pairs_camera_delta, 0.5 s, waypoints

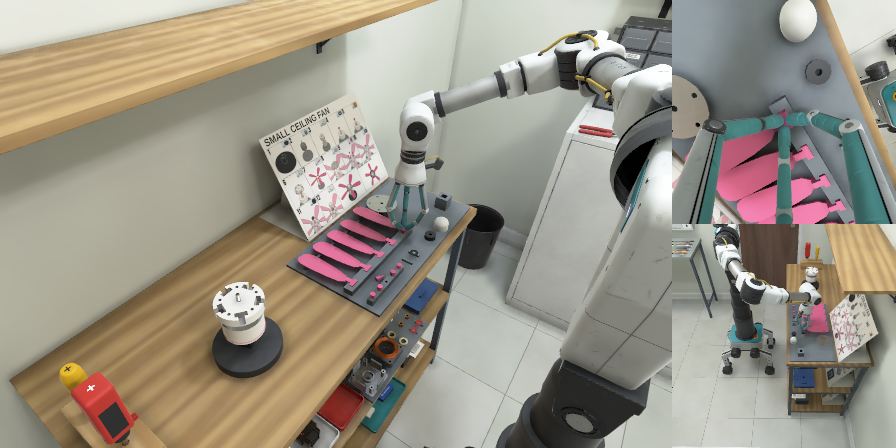R 185 2 1134, 0 79 61, -12 61 -78, 4, tips 0 -7 199, 8 4 199, -8 5 200. Base. Camera 1544, 0 -79 -61

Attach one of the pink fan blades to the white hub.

position x=-54 y=-12 z=-75 rotation rx=-0.2 ry=-16.1 rz=-13.1 grip=+3 thumb thumb_x=+0 thumb_y=+14 thumb_z=-6 index index_x=-18 index_y=-10 index_z=-8 middle middle_x=+19 middle_y=-11 middle_z=-9 | base forward=+0 left=+0 turn_left=+0.0
